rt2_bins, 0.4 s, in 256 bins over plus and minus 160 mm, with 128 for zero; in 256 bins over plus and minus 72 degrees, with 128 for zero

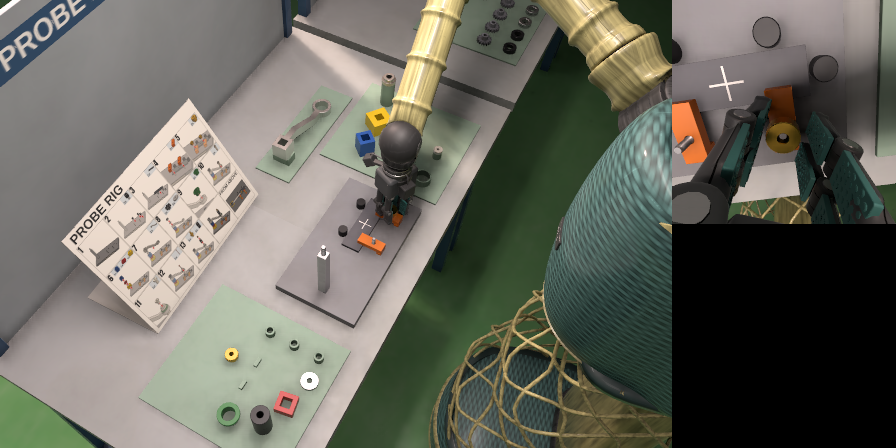R 530 -140 61, -1 0 -100, -60 -80 0, 35. Base. Camera 401 727 1281, 16 -53 -83, -95 -31 1

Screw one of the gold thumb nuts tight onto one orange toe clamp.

0 128 128 128 129 128 207 176 128 128 128
